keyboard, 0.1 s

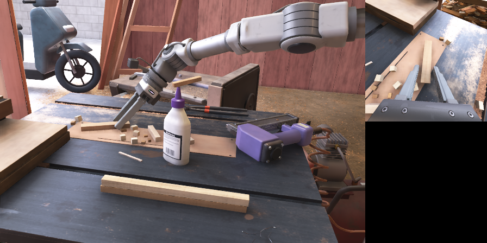R -167 336 832, -64 74 -19, -29 0 96, 38. Camera 1134, 1 37 93, 100 -4 0

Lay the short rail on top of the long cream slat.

> x38
